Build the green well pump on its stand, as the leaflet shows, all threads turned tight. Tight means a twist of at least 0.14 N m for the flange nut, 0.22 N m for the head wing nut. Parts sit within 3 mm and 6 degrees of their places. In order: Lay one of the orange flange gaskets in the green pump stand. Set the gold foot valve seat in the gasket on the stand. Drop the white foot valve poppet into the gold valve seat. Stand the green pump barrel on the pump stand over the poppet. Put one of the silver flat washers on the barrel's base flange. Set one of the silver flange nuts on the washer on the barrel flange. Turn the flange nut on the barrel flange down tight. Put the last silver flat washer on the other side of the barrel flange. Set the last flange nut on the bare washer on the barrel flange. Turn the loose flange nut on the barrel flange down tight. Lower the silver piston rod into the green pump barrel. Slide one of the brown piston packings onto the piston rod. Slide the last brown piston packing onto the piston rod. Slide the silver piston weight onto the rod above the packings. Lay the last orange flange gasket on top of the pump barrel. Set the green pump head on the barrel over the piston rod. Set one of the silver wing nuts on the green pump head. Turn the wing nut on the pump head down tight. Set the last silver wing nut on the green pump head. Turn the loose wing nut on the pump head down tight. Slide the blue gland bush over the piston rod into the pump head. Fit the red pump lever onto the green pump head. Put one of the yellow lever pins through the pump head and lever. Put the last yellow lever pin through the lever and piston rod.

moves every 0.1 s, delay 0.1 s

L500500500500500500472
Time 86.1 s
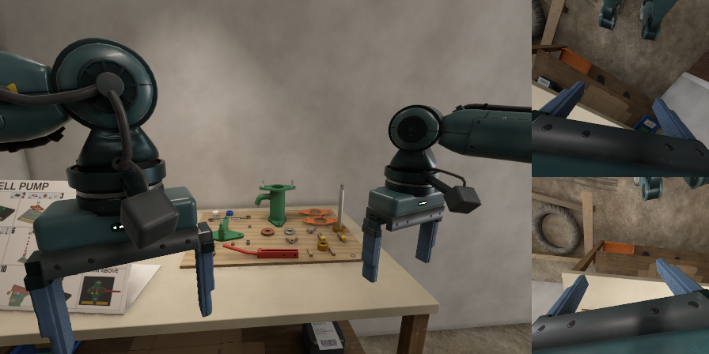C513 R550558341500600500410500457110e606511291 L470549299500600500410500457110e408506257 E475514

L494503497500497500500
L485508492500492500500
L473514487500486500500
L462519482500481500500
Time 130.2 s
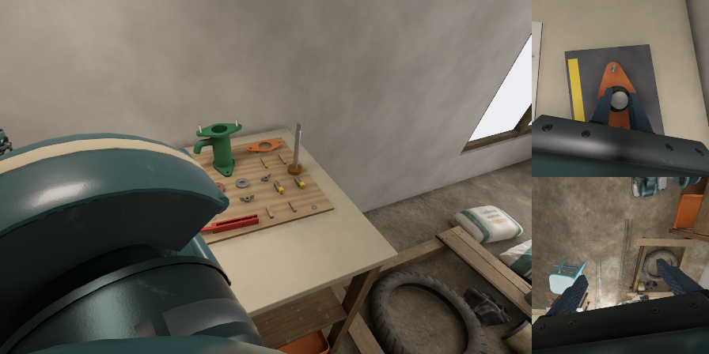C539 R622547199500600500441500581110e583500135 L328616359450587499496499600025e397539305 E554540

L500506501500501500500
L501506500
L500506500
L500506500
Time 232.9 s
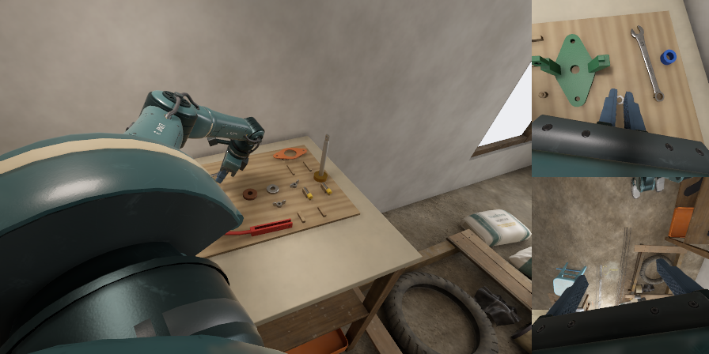C539 R622547199500600500441500581110e583500135 L455634409449586505507499600012e444548350 E554540

L442481476
L439489475
L437494474
L438496475
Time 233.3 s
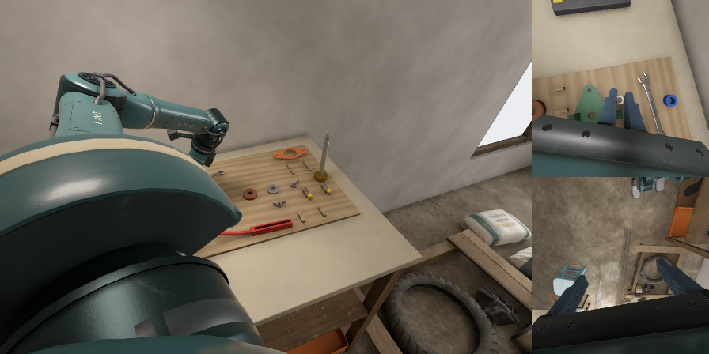C539 R622547199500600500441500581110e583500136 L431626399449586504507499600012e423540339 E554540

L438496475e464486470
L438495475
L438496475500499499500
L437495475
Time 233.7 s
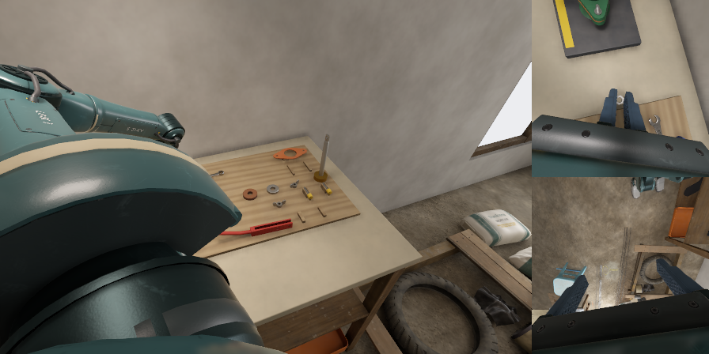C539 R623547199500600500441500581110e583500136 L405625388449586504507499600012e410533326 E554540

L437495475e479488470
L439497476e483492474
L446505481e490497484
L454512486e495504493
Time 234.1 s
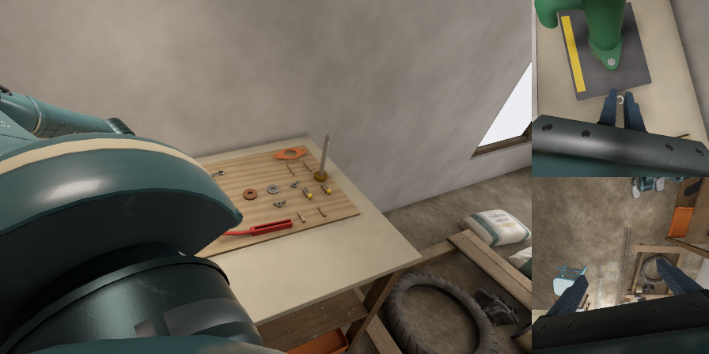C539 R622547199500600500441500581110e583500136 L379623378450586504506499600012e403530316 E554540

L467516492
L477515496
L489509499
L497503500
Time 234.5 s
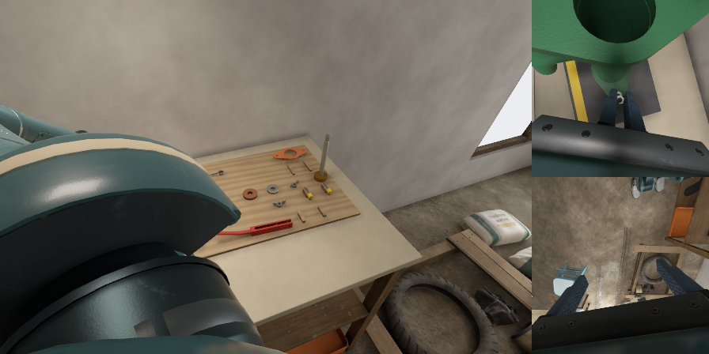C539 R622547199500600500441500581110e583500135 L366629375450586504506499600012e403533317 E554540

hold
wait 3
L501500500
hold
hold
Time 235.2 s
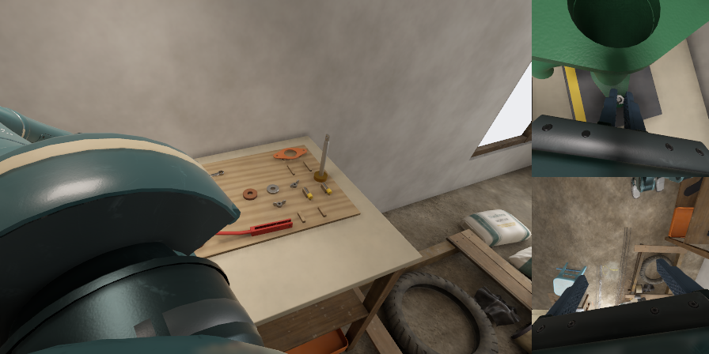C539 R622547199500600500441500581110e583500136 L366630375450586504506499600012e403533317 E554540

L500501500
hold
hold
L500502500
L499504500500499501500
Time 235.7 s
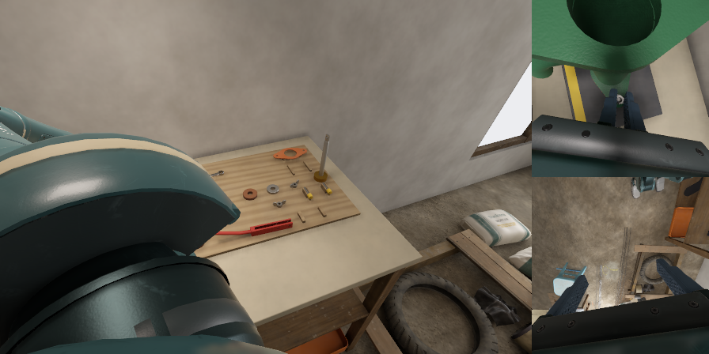C539 R622547199500600500441500581110e583500136 L366630375450586504506499600012e403533317 E554540

L499505500
L500504500
L500503500
L500503500
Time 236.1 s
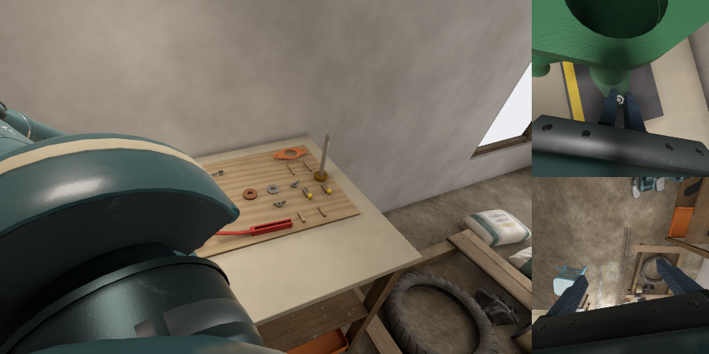C539 R622547199500600500441500581110e583500135 L365632375449586503505499600012e404534318 E554540

L500504500
L500505500
L500505500
L500504500
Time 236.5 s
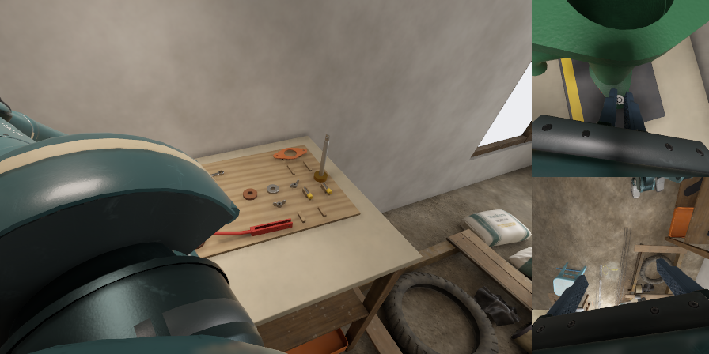C539 R622547199500600500441500581110e583500135 L365634375449586503505499600012e405535319 E554540

L500500500
hold
hold
hold
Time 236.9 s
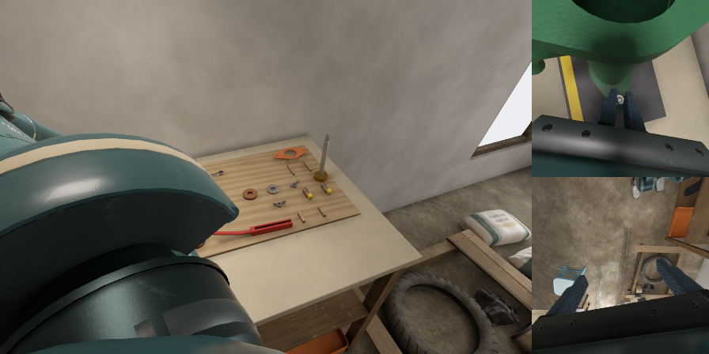C539 R622547199500600500441500581110e583500136 L365634375449586503505499600012e405535319 E554540

hold
hold
L500500500500500500510
L500500500500500500509
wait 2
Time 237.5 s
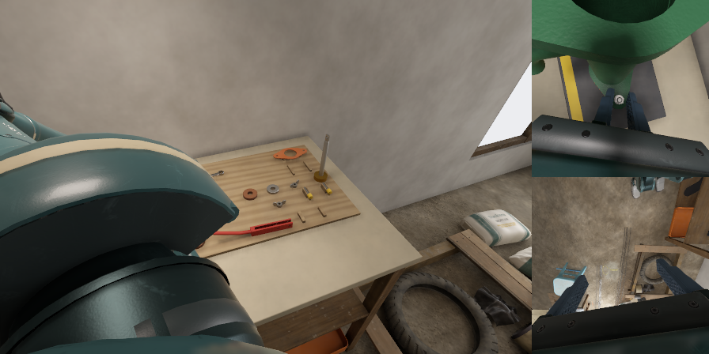C539 R622547199500600500441500581110e583500136 L365634375449586503505499600021e405535319 E554540

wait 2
L503492500
L506485501499502499513
L510488504499511495500
L513497506498520490524
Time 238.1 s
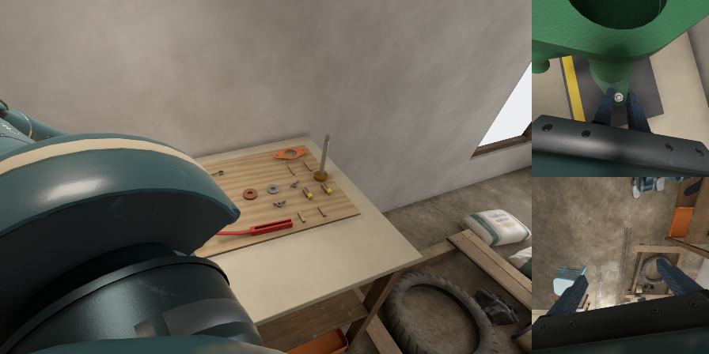C539 R622547199500600500441500581110e583500136 L367630375450587504508500600028e403532316 E554540

L514502507497525488500
L514503507496526488519e491506484
L515502507495526489500e492511486
L514501506494526489517
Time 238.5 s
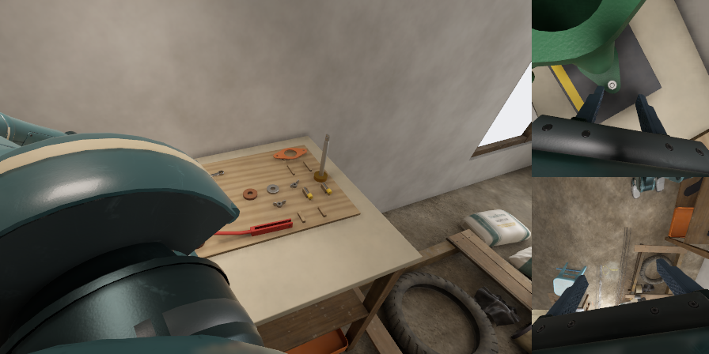C539 R622547199500600500441500581110e583500136 L373630378468594515542500591060e400534310 E554540

L515501506493527489500
L514501505492527490518
L514502504491526491500
L514502503490526492518
